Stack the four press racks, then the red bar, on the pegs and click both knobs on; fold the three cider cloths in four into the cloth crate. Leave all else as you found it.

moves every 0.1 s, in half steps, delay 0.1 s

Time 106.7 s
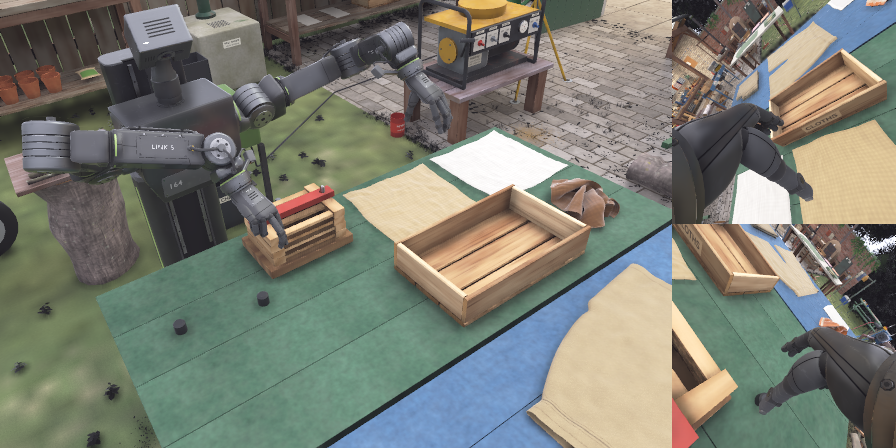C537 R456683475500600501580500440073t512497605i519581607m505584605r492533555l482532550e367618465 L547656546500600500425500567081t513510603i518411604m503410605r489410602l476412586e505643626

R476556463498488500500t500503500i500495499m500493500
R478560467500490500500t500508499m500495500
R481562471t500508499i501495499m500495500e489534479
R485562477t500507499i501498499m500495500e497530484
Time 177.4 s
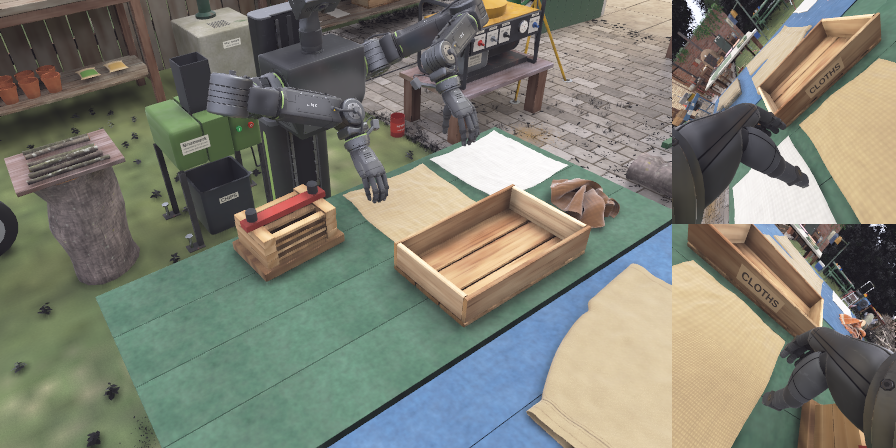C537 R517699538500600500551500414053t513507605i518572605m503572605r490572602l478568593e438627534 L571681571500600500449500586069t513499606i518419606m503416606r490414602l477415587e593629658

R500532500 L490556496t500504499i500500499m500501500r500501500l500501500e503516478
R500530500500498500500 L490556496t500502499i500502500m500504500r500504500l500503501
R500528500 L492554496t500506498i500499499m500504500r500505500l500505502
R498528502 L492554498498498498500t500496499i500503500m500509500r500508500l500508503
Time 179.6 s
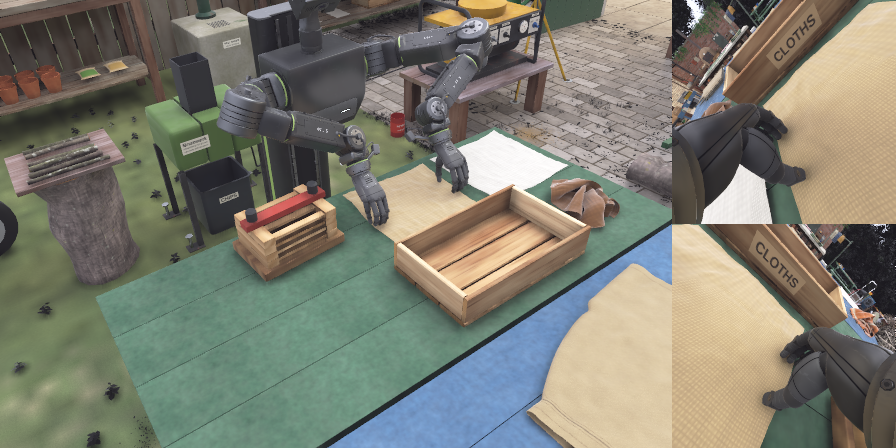C537 R517715537500600500552500414053t513507605i518572605m503572605r490572602l478568593e443635531 L568715568500600500448500586052t513493605i518428605m504429606r490428602l477426591e596642647

R498506502 L498506502
L498506502
R500506502 L500506502
R500506502 L500506502
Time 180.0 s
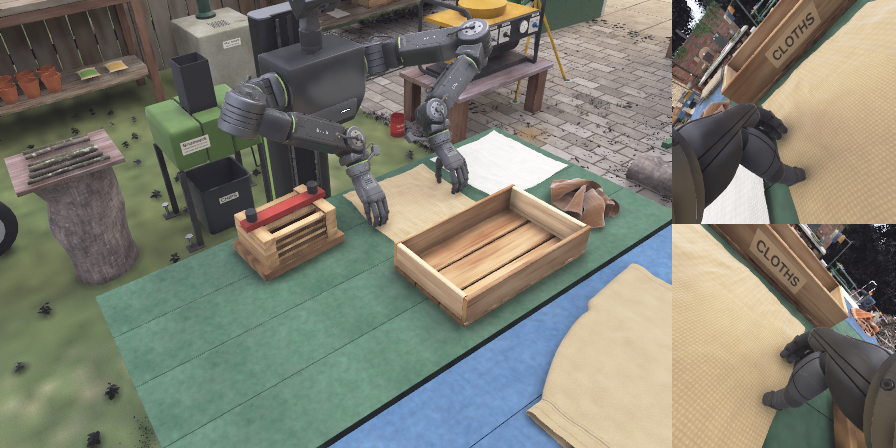C537 R517716537500600500552500414053t513507605i518572605m503572605r490572602l478568593e443636531 L568716568500600500449500586052t513493605i518428605m503429605r490428602l477426591e596643647

L500506502m500499500
Rt500502500i500498500m500498501r500498500l499506498 Lt500499500i500503501m500502500r500502500l500503500
Rt501509500i500496500m500497500r500495500l499501498 Lt500493500i500505501r500506500l500507500
R498504500t503533493i500483498m500491499r500495500 Lt502470494i500517499m500509499r500506500
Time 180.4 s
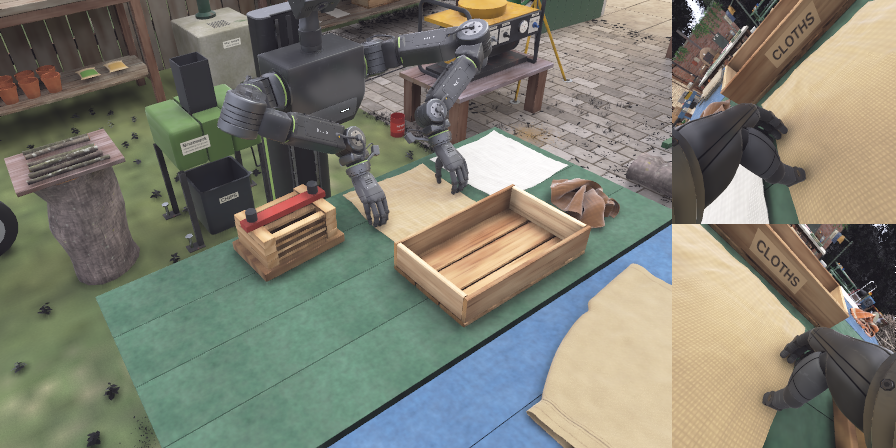C537 R517716538500600500552500414051t512508605i517571605m503572605r490570602l478570593e443636531 L568716568500600500448501586051t513493605i518430606m504429605r490430602l477429591e596643647

Rt506551479i499472494m501484497r500495500l499497499 Lt505451481i499527494m500514497r500505500
Rt506550474i499471491m501482496r500494500l499495499 Lt507449473i499531490m500518495r500506500l500505500
Rt503527484i500479493m500484497r500489500l499490500 L498504502t504470482i499523491m500516496r500510500l500510500
Rt501509496i500485495m500491499r500488500l500488500 Lt501490496i500515495m500510499r500512500l500512500
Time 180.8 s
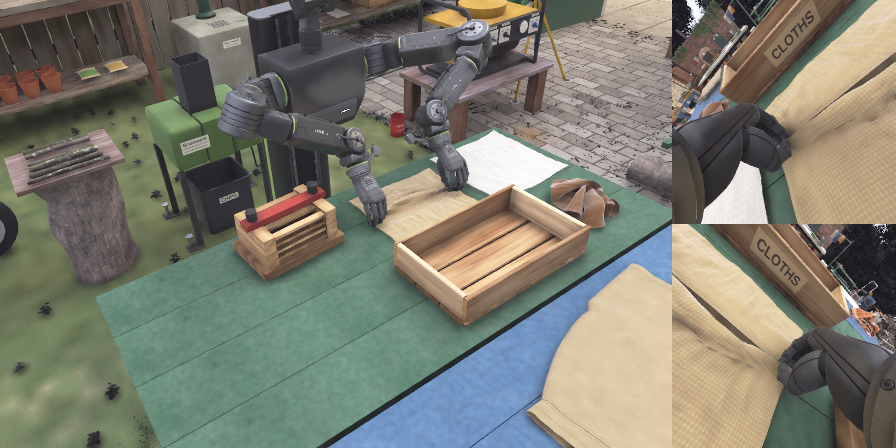C537 R517716537500600500552500414000t515545595i517554603m504557603r490563602l477564592e443636530 L568716568500600500449500586000t515456595i516446603m503445602r490438602l477436591e596643647

R498502502t500503501i500488498m500493500r500490500l500491500 Lt501497501i501513497m500506501r500511500l500510500
R500504502t499498503i499491498m500495500r500493500l500493500 L500504502t500502503i502510498m500504501r500508500l500507500
Rt499491505i500495499m500497500r500495500 Lt499508505i501507499m500503501r500505500l500505500
Rt499490505i501496499m500497500l500496500 Lt498510505i501505499m500502500r500503500
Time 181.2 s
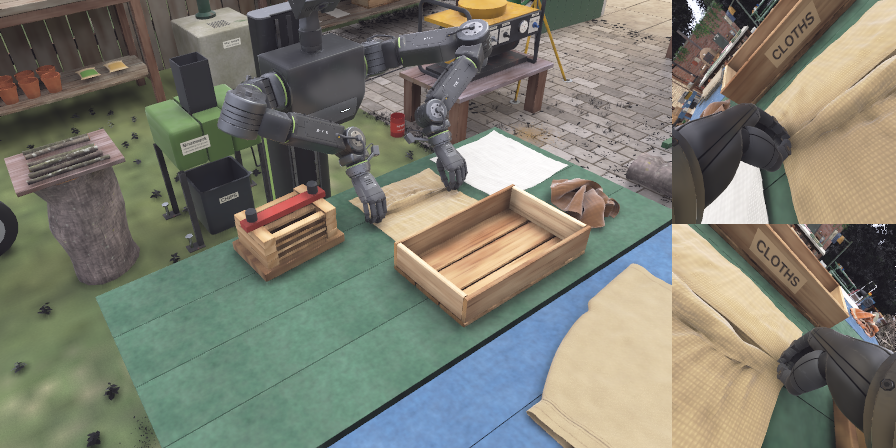C537 R517716538500600500552499414000t515542598i517553604m503554604r490552602l476553592e443636530 L568716568501600499448501586000t515458598i517447604m503447604r490449602l476447591e596643647

Rt499488505i501499500m500500501r500501500l500501500 Lt498512505i500501500m500499501r500499500l500499501
Rt499484504i500506501m500506501r500508500l500508500 Lt498517505i500494501m500493501r500492500l500492501
Rt499482503i500512502m500510502r500511500l500511500 Lt499519503i500488501m500489501r500489500l499488500
Rt499483502i500512502m500511502r500511500l500511500 Lt499516502i500487501m500488501r500489500l500490500
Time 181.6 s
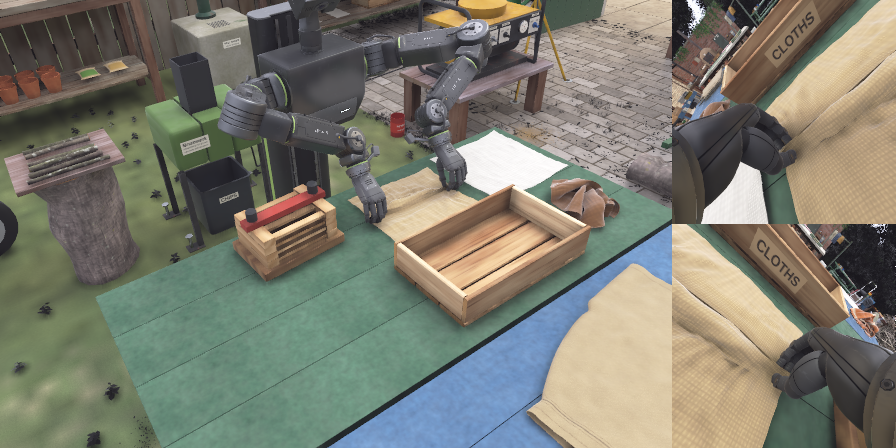C537 R517716538500600500552499414016t513527603i517555604m504556604r490557602l476559592e443636530 L568716568501600499449501586016t513473603i517446604m503444604r490444602l476442592e596643647

Rt499485501i500511501m500510501l501507500 Lt499515501i501488501m500490501r500493500l501493499
Rt499488501i500509501m500508501 L500504500t499512501i501492501m500493501r500496500
R500504500t500491500i500508500 Lt500511501i501494501
Rt500499501i500501501m500501501r500497500l500499500 Lt500502501i500499501m500499501r500502500l500502500
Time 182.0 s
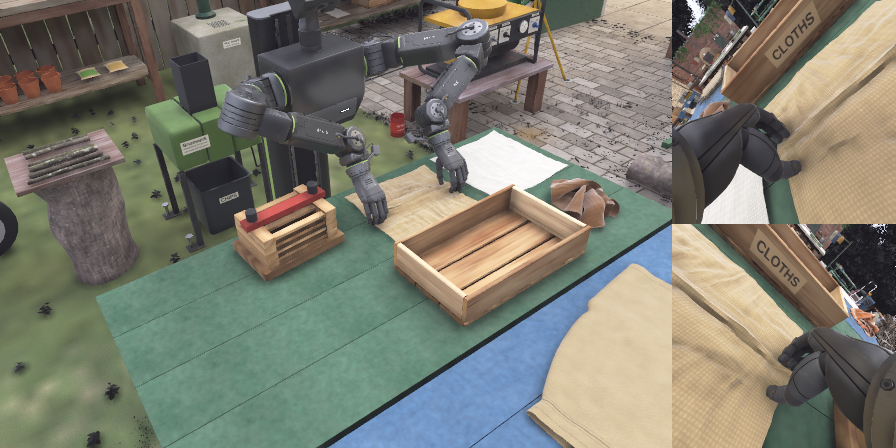C537 R517716538500600500552500414039t512513604i517564605m504564605r490564602l477566592e443636531 L568716568500600499448501586038t512486604i518435605m503435605r490437602l477435591e596643647

Rt501510499i500496499m500499500r500495500l500494500 Lt501491499i500503500m500501500r500504500l500504500
Rt503532491i500483496m500493498 Lt503468491i499516497m500508499
Rt506549476i500473491m500487496 Lt506452476i499526492m500513496
R498504500t508548467i499471488m500484495r500498500l500498500 Lt508452467i499531488m501517495r500502500l500502500
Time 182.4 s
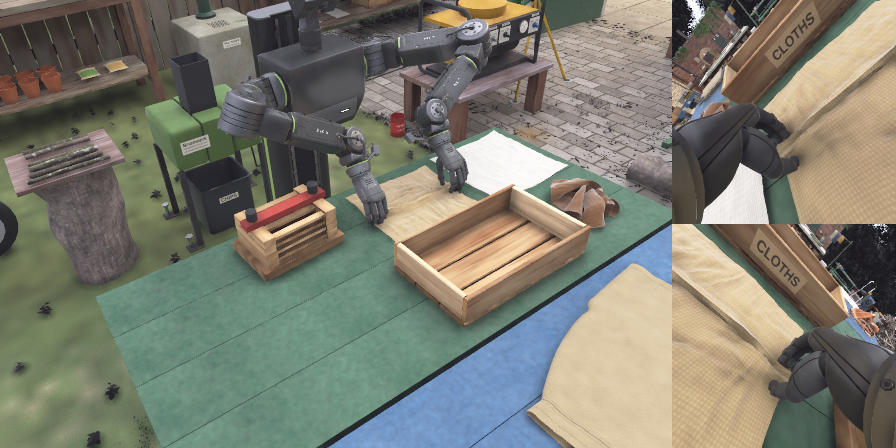C537 R517716537500600500552500414003t514539598i518551602m504558603r490559602l477560592e443637531 L568716568500600500448501586003t514460598i517447603m503442603r490440602l477439591e596643647

Rt505529479i499480491m500487497r500495500l500496500 Lt505471479m501513496r500505500l500505500
Rt504520487i498481492m500491498r500494500l500495500 Lt503480488i499519493m500509498r500506500l500506500
R500502502t503513493i497483494m500493499r500494500l500494500 L500504502t502486492i500517494m500507498r500506500l500506500
R500504500t502508497i497485496r500495500l500495500 Lt501491496i500515495m500506498r500505500l500505500
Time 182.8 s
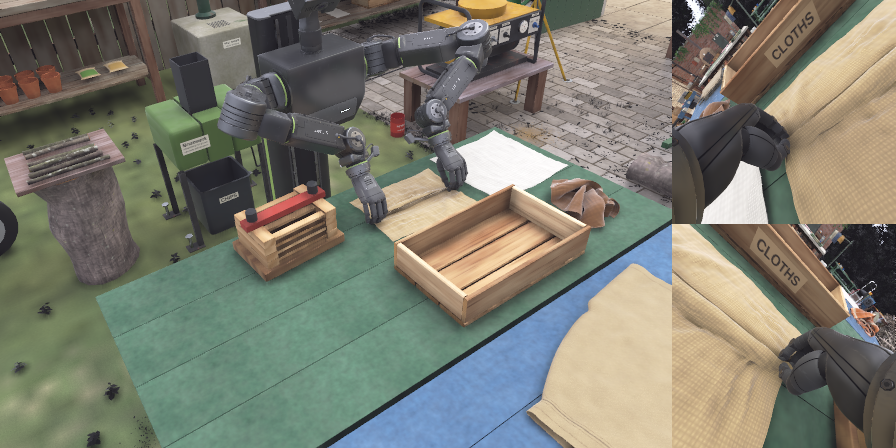C537 R517716538500600500552500414000t513546596i519553604m503553603r490553602l477555592e443637530 L568716568500600499449501586000t514455597i515446604m503446604r490446602l477445592e596643647

Rt501502501i498489498m501496500r500496500l500496500 L500506502t501498500i502512497m501504499
R498506500t501498503i499491498m501497500 Lt499502502i500509498m500503500
Rt501495503i499493498m501498500r500499500l500499500 Lt499506503i500507498m500502500
R498506500t500488505i500498499m501500500r500503500l500503500 L498506500t498513506i500503500m500500501r500498500l500498500
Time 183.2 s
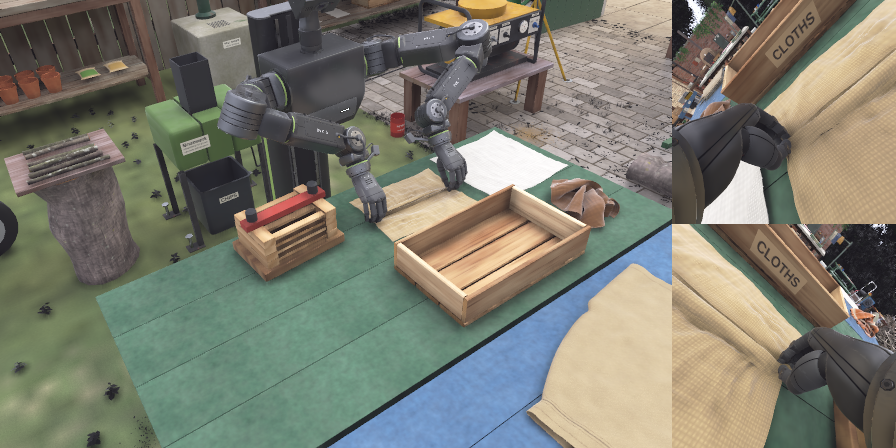C537 R517716538501600500552499414000t513543598i518552605m503552605r490549602l477551592e443637530 L568716568501600499448501586000t515457598i517446605m503447604r490449602l477448591e596644647

Rt500482506i500502500m500502501r500505500l500505500 Lt498518506i501500500m500499501r500496500l500496500
Rt500484505i500503501r500505500 L498504502t498516505i501498501m500498501
Rt500489503i500504502m500504502 Lm500497501
Rt500496501i500502501m500500501r500498500l500498500 Lt499504501i500499501m500500501r500502500l500502500
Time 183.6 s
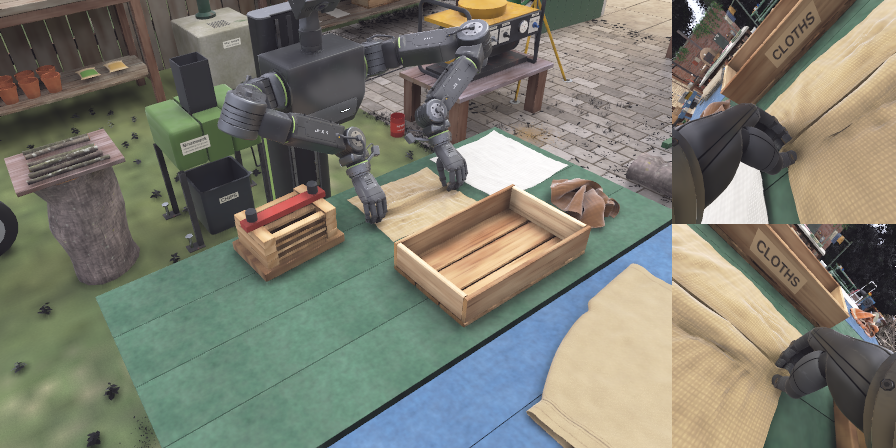C537 R517716538501600500552499414011t512529604i518552605m503553605r490555602l477556592e443636530 L568716568500600499448501586012t513472604i518447605m503447605r490445602l477444592e596643647

R498504500t501503500i500499500r500494500l500494500 Lt500496499i500501500r500505500l500505500
Rt502516495i499493498m500496499 Lt502478491i499510496m500506498
Rt503526488i499488495m500494497 Lt505464480i499519492m501510496
Rt504529485i499485494m500492497r500498500l500498500 Lt507461471i499523488m501512494
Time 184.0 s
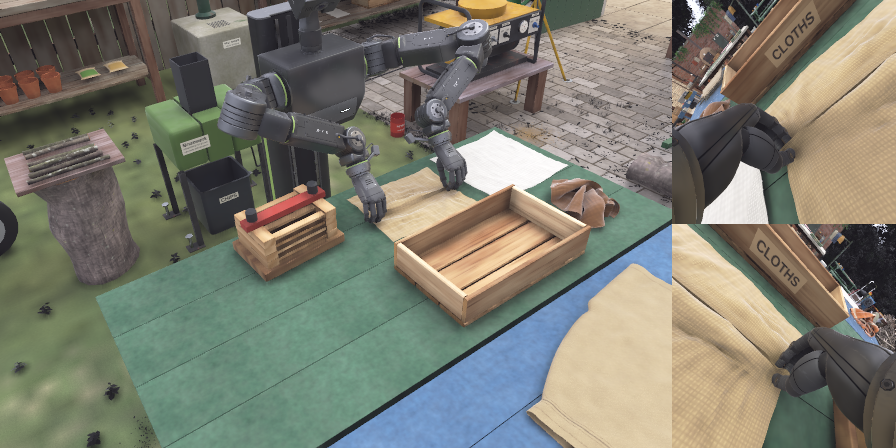C537 R517716537500600500552500414001t513536602i517549604m504550604r490549602l477550592e443637530 L568716568500600500448501586000t513463601i517451603m503451603r490450602l477449592e596644647

Rt507536472i499478488m500489495r500498500 Lt508463469i500524488m501511495r500501500l500501500
Rt508539466i499475486m501488494 Lt508463467i500525487m500512494r500502500l500502500
Rt508539465i499473485m501488494r500498500l500498500 Lt508463466i499526486m500513494
R500504500t508539465m501488494r500498500 Lt508462466i499527486m500514494r500503500l500503500
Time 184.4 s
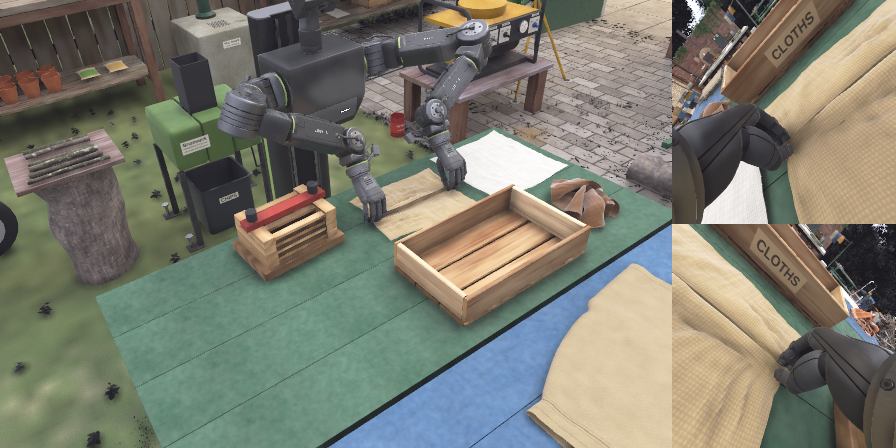C537 R517716537500600500552500414000t514538601i518550604m504548603r490547602l476549592e443637530 L568716568500600499449501586000t514461601i517450604m503452603r490452602l476450592e596644647

Ri498472485l501498500 Li499528485
Rt508539464i498471484m501487493r500498500l501498500 L500506500t508462466r500502500
Rt508539464m502488494 Lt508461465i498530485m502510495r500502500l501502500
Rl500498500 Li498530484r500502500
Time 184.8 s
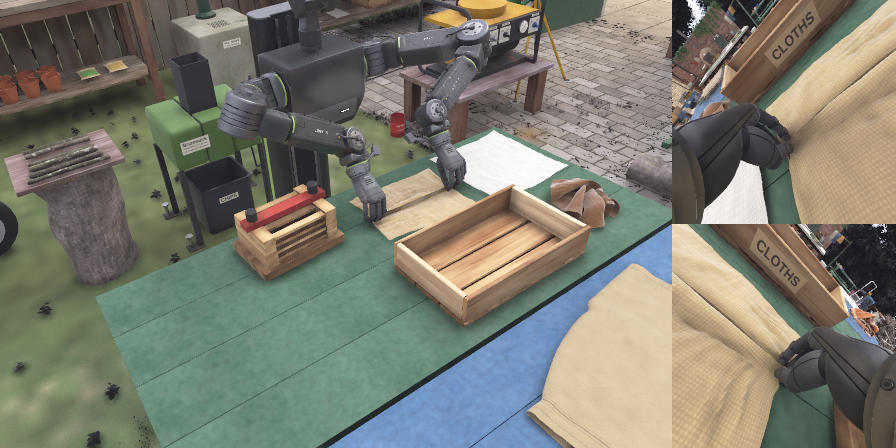C537 R517716538500600500552500414000t515539601i518550604m503546603r490545602l477547592e443637530 L568716568500600499448501586000t514460601i518449604m502457602r490455602l477453592e596644647

Rt508540464r500499500 L500504500m502510495l500502500
Rm501488494 Lt508460464r500502500
Li498531483
Ri498470483m501487493 Lm498512493l500501500
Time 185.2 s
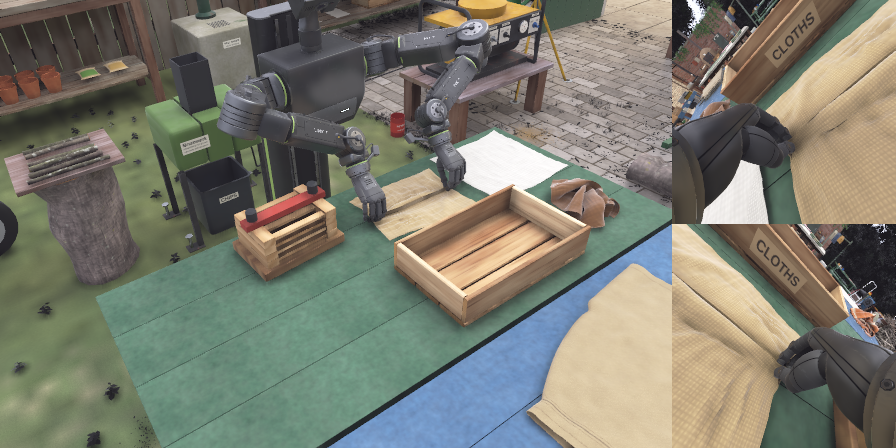C537 R517716537500600500552500414000t515539601i518550605m503546603r490544602l477545592e443637530 L568716568500600499448501586000t517460601i519449605m507456604r490457603l476455592e596644647

Rt508540463r500499500 Lt505460463
hold
Rt508540463
Ri498469483 L500506502
R498502500 L500502502i498532482
R498494500 L500496502
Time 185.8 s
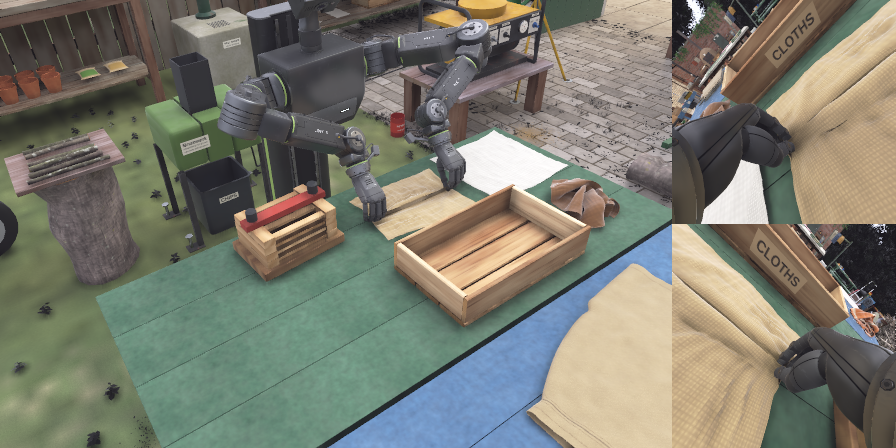C537 R517716537501600500552500414000t515539602i518550605m502545603r490543602l477545592e443637530 L568716568500600499449501586000t516460601i518449605m504457603r490457602l477455592e596643647

R500484502l500499500 L500484502502500500500
R500470502 L500470502l500501500
R500460502 L498460502i498534481m500511494r500501500
R500456500 L498456500
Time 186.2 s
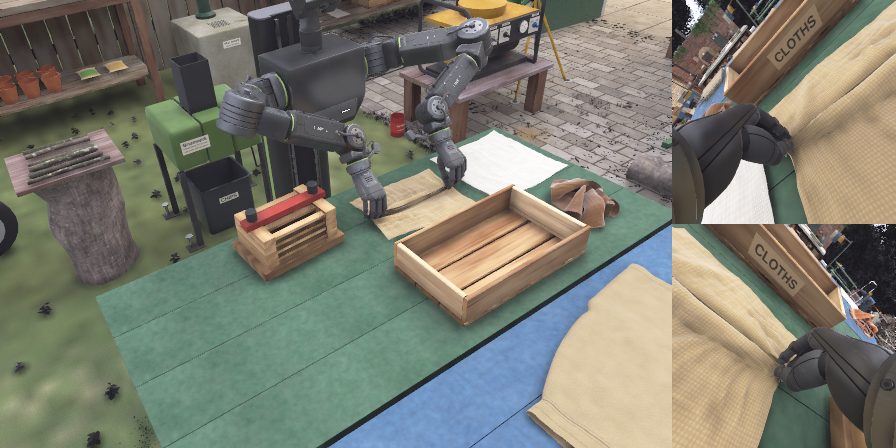C537 R517712537500600500552500414000t515540601i518551605m502544603r490543602l477544592e442634531 L568712568500600500449500586000t517457601i518447606m504458603r490457602l476456592e596641648

R500456498i497467481r500499500 L500458498
R504456494 L504458494t505464465
R506456492e494474510 L506458492502498500500
R509456488 L508458490
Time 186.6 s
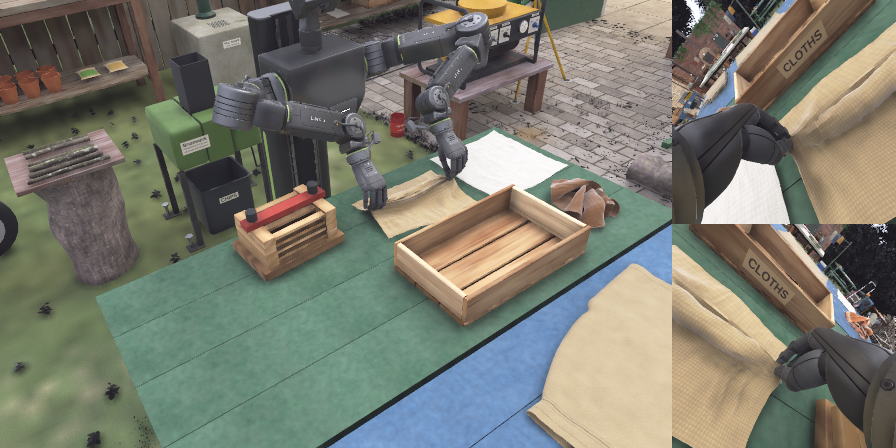C537 R518705536500600500552500414000t515541601i519552606m503544603r490542602l477544592e440631532 L569705567500600501448500586000t517456600i518447606m504460602r490458602l476456592e595638649

R511458486m502488494 L509458488e492476500
R511460484t507539464 L511458484l500501500e492478498
R513460483 L511460482e492478498
R513462481l500499500 L511462482
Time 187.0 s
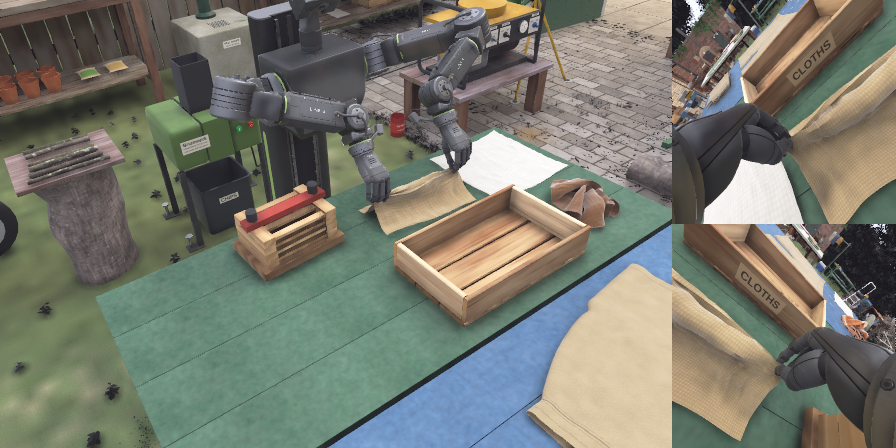C537 R520697534500600500552500414000t515543600i519553606m502542603r490542602l477544592e439627534 L571698565500600501448499585000t517456600i518447606m504460602r490458602l476457592e594634649

R513464481500498500500i496464480m502489494r500499500 L513464483
R513466481 L513466483
R515468481l500499500 L513466483498498500500
R515470479t506537464 L515468481
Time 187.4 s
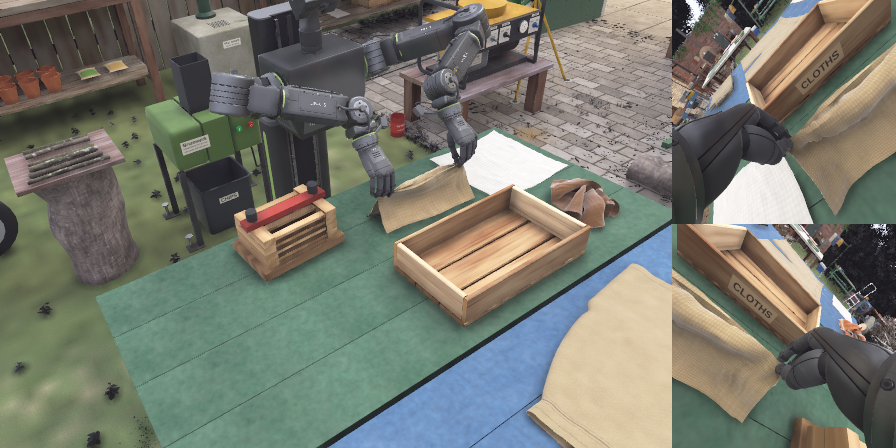C537 R523692530500600500552500415000t516544600i520554607m503542603r490541602l477543592e438625535 L573692561500600501448499585000t517456600i518447606m504460602r490458602l476457592e593632649

R517470477 L515470479
R517470477 L517470479
R517470475500498500500 L517470477
R519472475m501488493 L519472475
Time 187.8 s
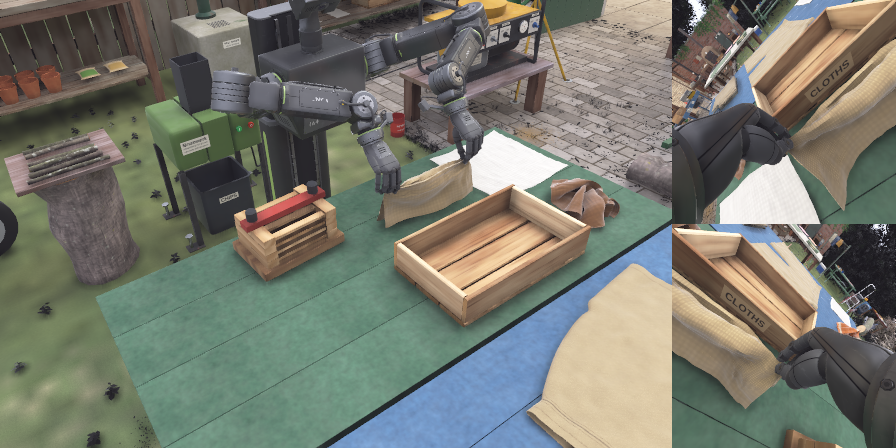C537 R526686526500600500553500415000t516544600i520554607m503542603r490541602l477543592e440625535 L576687557500600501447499585000t517456600i518447606m504460602r490458602l476457592e592631647

R519474471e516492505 L519474473
R521476471 L519476473500498500500
R521476471 L519476473
R519480475 L519480475
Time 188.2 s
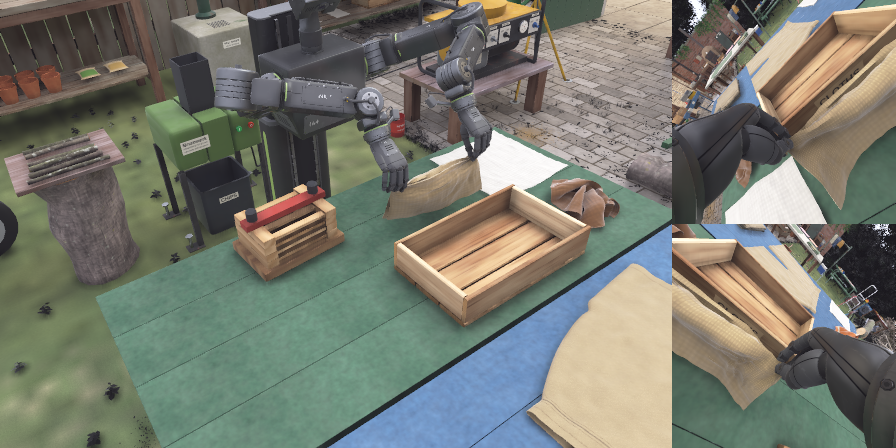C537 R530682520500600501553501415000t516544600i520554607m503542603r490541602l477543592e442623536 L580682552500600501446499584000t517456600i518447606m504460602r490458602l476457592e591630644

R515484479 L515482479e491494482
R513488483 L513488485
R509490488 L506490490
L504494494
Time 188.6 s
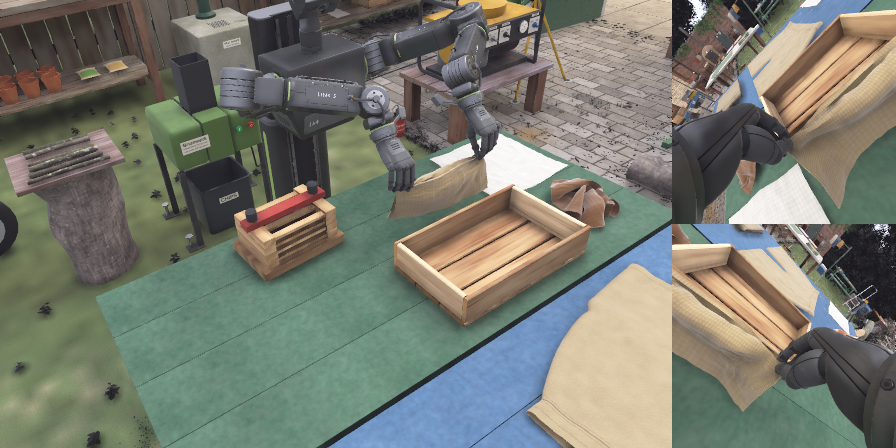C537 R532680517500600501553501415000t516544600i520554607m503542603r490541602l477543592e444624536 L582680549500600501446499584000t517456600i518447606m504460602r490458602l476457592e590629642

R500498498
R498500500500498500500
hold
hold
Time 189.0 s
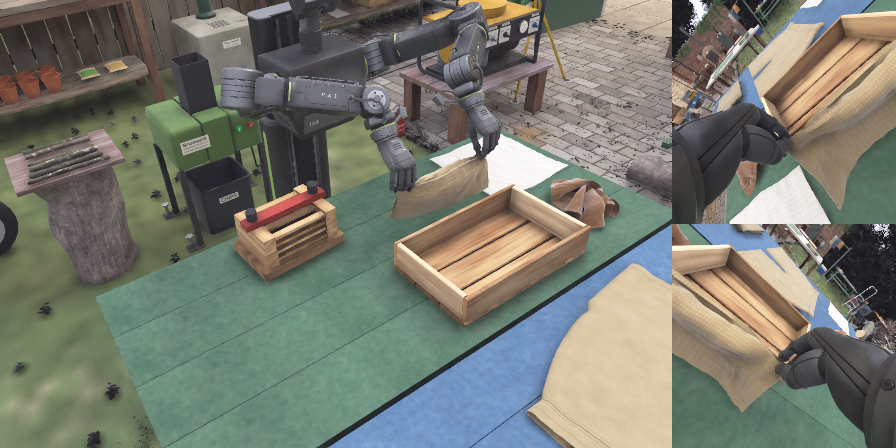C537 R533680516500600501554501416000t516544600i520554607m503542603r490541602l477543592e444624536 L583680548500600501446499584000t517456600i518447606m504460602r490458602l476457592e590629642

hold
hold
hold
R500498504
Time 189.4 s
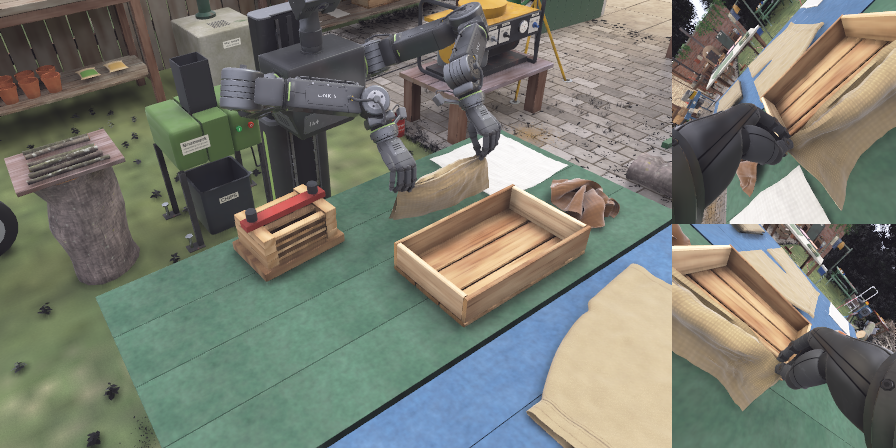C537 R533680516500600501554501416000t516544600i520554607m503542603r490541602l477543592e444624536 L583680549500600501446499584000t517456600i518447606m504460602r490458602l476457592e590629642

hold
hold
hold
hold
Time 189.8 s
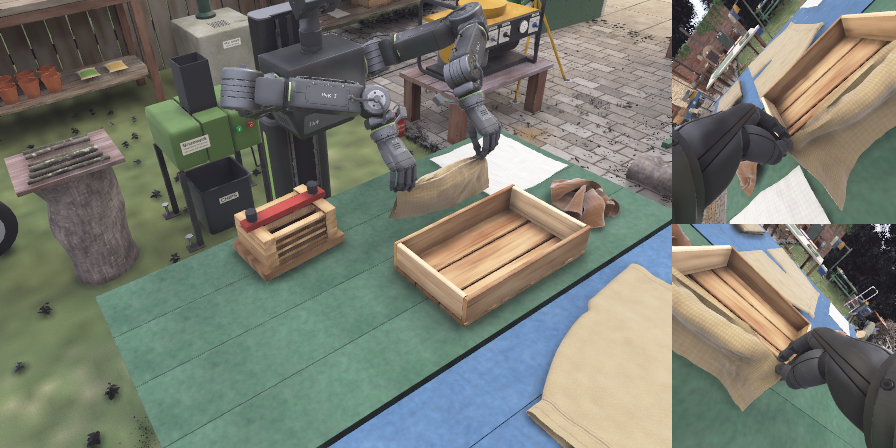C537 R533680517500600501554501416000t516544600i520554607m503542603r490541602l477543592e444624536 L583680549500600501446499584000t517456600i518447606m504460602r490458602l476457592e590629642

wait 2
L498500502
R500500502e506494498 Le500496496
Re506490498 Le502492496
Re508484496 Le502486494
R498500502e506482494 Le504482494
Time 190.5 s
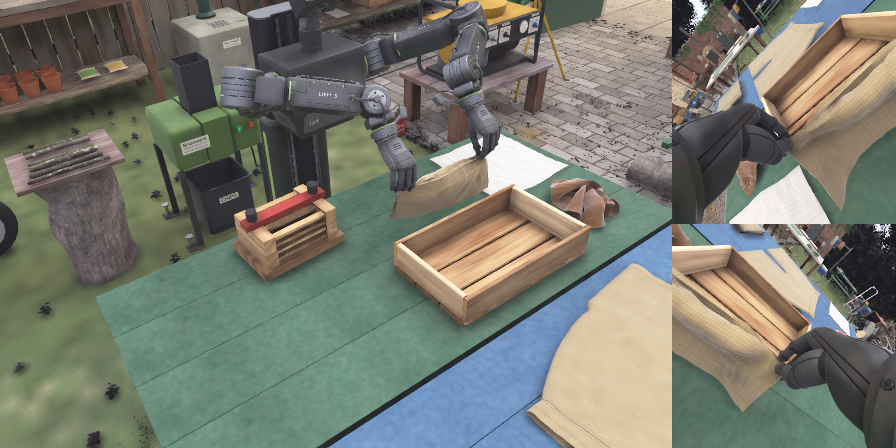C537 R533680517500600501554501416000t516544600i520554607m503542603r490541602l477543592e445622536 L583680549500600501446499584000t517456600i518447606m504460602r490458602l476457592e590628642

R498500502e508478492 L500500502e504478492
Re508476490 Le504476492
Re510474490 Le504474490
Re512474491 L498500502e504472490
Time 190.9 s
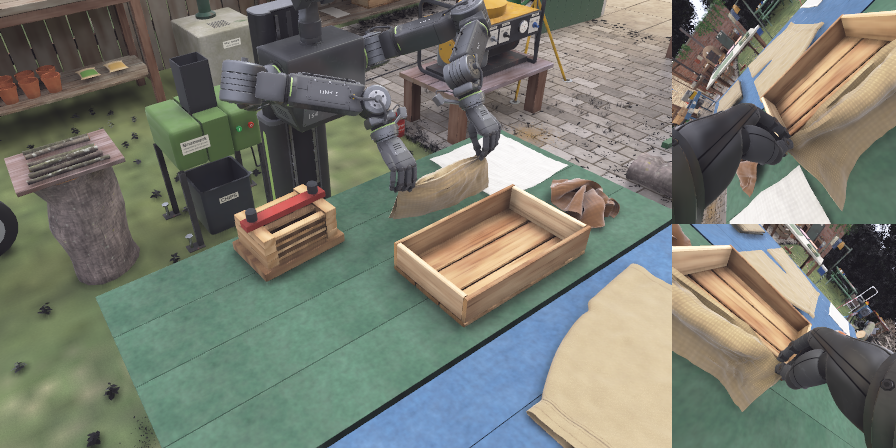C537 R533680517500600501554501416000t516544600i520554607m503542603r490541602l477543592e446618534 L583680549500600501446499584000t517456600i518447606m504460602r490458602l476457592e591623641

Re512472491 Le504472490
Re512472491 Le505472488
Re512474493 Le505474488
R498498502e512478493 Le502476490
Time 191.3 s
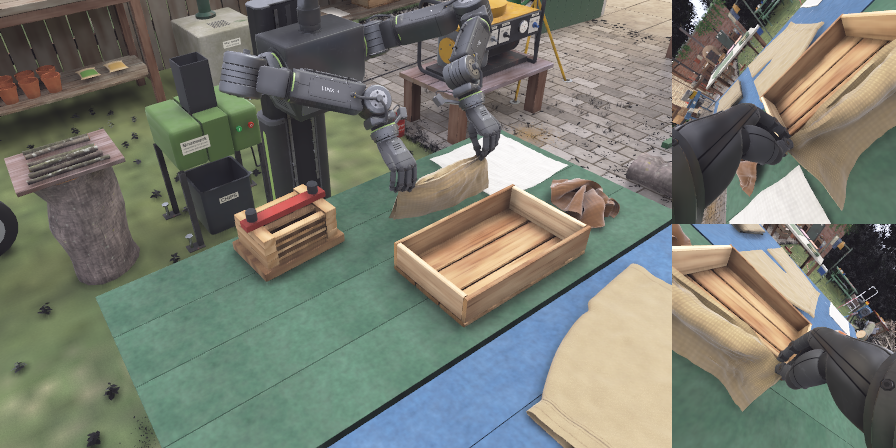C537 R533680517500600501554501416000t516544600i520554607m503542603r490541602l477543592e447612533 L583680549500600501446499584000t517456600i518447606m504460602r490458602l476457592e592618639

Re510482494 Le502480490
Re508484494 L498498502e500484492
L498496502e500488492
R500496502
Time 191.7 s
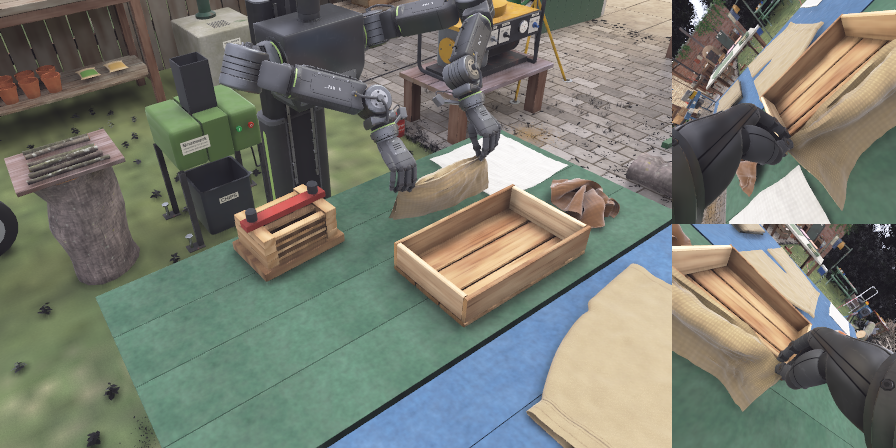C537 R533680517500600501554501416000t516544600i520554607m503542603r490541602l477543592e448609532 L583680549500600501446499584000t517456600i518447606m504460602r490458602l476457592e592615638

hold
hold
R498498502
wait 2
R504498490 L508498492
